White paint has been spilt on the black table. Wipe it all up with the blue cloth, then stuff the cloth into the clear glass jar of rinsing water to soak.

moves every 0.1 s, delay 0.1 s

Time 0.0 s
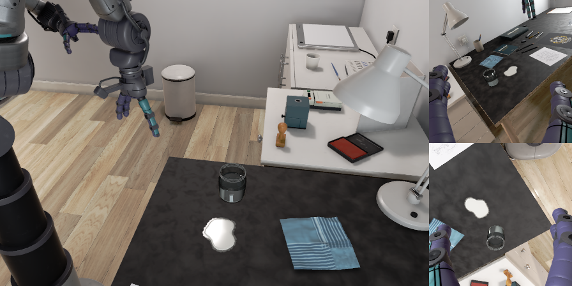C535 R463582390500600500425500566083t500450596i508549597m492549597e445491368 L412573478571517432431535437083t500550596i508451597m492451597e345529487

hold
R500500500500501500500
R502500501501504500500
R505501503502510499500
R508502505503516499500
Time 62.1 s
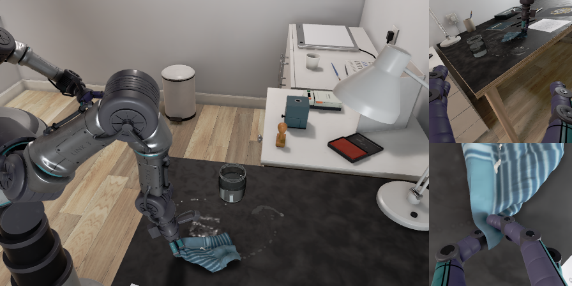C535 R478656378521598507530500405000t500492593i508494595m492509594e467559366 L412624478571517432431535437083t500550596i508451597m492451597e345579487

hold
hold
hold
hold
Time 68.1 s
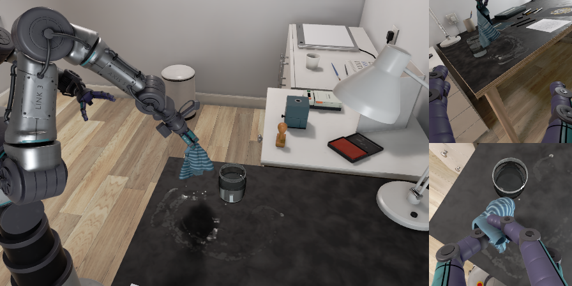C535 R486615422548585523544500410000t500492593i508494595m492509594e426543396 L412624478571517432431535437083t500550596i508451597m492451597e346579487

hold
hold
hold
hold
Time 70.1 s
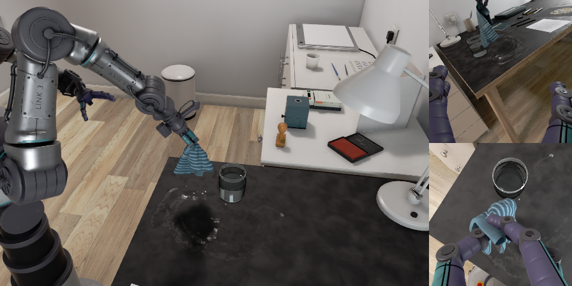C535 R486615422548585523544500410000t500492593i508494595m492509594e426543396 L412624478571517432431535437083t500550596i508451597m492451597e346579487

hold
hold
hold
hold
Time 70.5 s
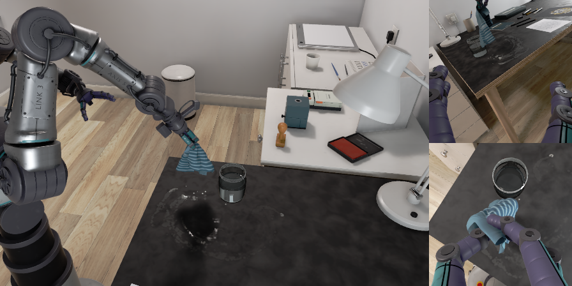C535 R486615422548585523544500410000t500492593i508494595m492509594e426543396 L412624478571517432431535437083t500550596i508451597m492451597e346579487

hold
hold
hold
R500505501
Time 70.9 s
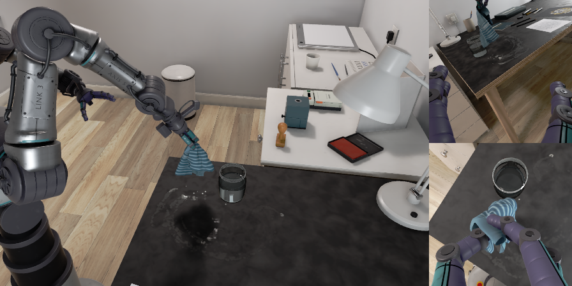C535 R486615422548585523544500410000t500492593i508494595m492509594e426543396 L412624478571517432431535437083t500550596i508451597m492451597e346579487

R500512502499500501500
R500521505499499502500
R499529507499498502500
R498532506499498501500
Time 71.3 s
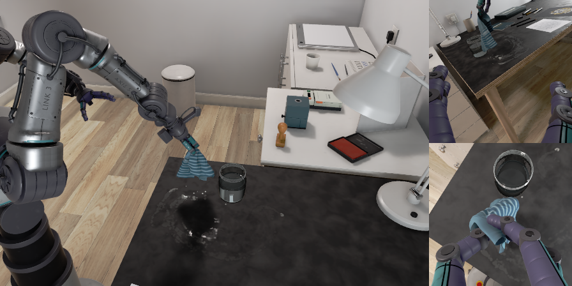C535 R486624424546586523545500411000t500492593i508494595m492509594e433546398 L412624478571517432431535437083t500550596i508451597m492451597e346579487

R497531504500498501500
R495526502500499501500
R494521500
R492518497
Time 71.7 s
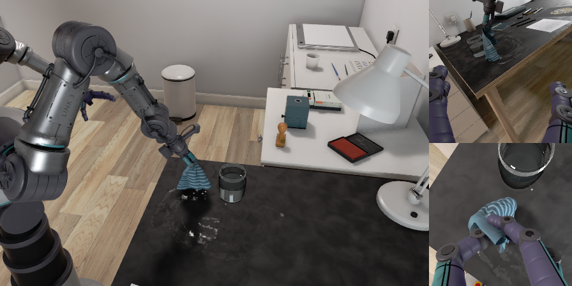C535 R484635425544587523546500411000t500492593i508494595m492509594e444550398 L412624478571517432431535437083t500550596i508451597m492451597e346579487

R490518495
R490517495
R490517495
R489516494
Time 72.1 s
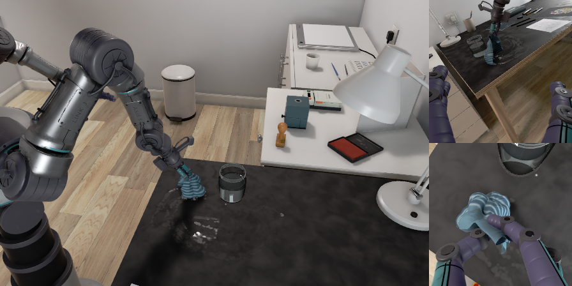C535 R480643423544587523546500411000t500492593i508494595m492509594e451554397 L412624478571517432431535437083t500550596i508451597m492451597e346579487

R489516493500500501500
R490514492499500501500
R490513491499500502500
R490512491499500502500
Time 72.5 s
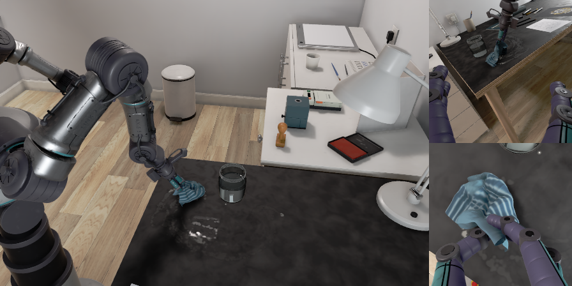C535 R475649420543587522546500411000t500492593i508494595m492509594e456558396 L412624478571517432431535437083t500550596i508451597m492451597e346579487

R490512490499500502500
R491511488499500502500
R491510487499500503500
R493508485498500504500
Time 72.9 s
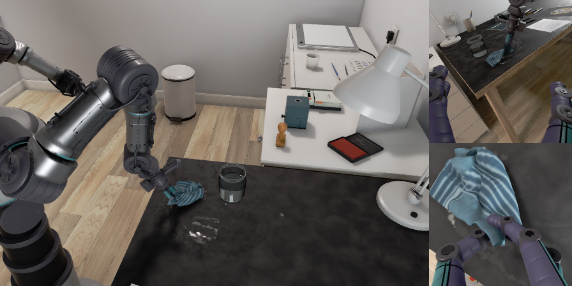C535 R471654415540589521546500411000t500492593i508494595m492509594e461562395 L412624478571517432431535437083t500550596i508451597m492451597e346579487

R495506483497500506500
R497504481496500508500
R499502480495500509500
R502500480495500509500
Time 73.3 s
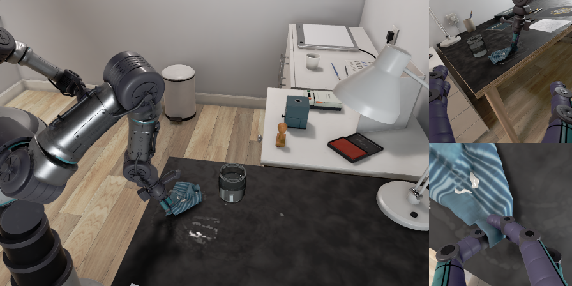C535 R470656407530594516546500411000t500492593i508494595m492509594e463562390 L412624478571517432431535437083t500550596i508451597m492451597e346579487

R505497481495500508500
R508495482
R511493483500500500500
R514491485502500497500
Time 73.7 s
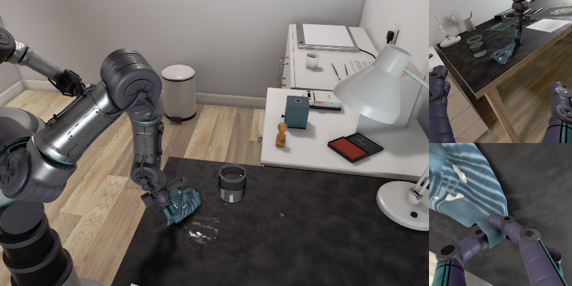C535 R474654399524596513546500411000t500492593i508495595m492509594e463559384 L412624478571517432431535437083t500550596i508451597m492451597e346579487

R516489487502500496500
R516486490502500496500
R516484493502500496500
R515481496502500495500
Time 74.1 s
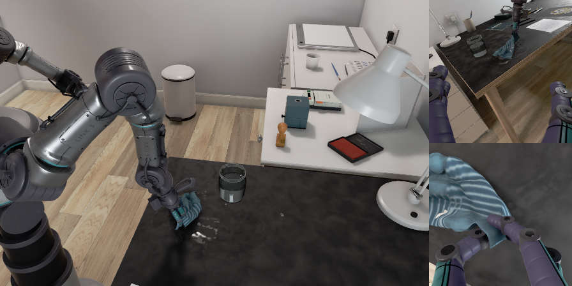C535 R480649395529594515546500411000t500492593i508494595m492509594e462554377 L412624478571517432431535437083t500550596i508451597m492451597e346579487

R515478500503500494500
R514476504503500494500
R513475506503500495500
R512474507502500495500
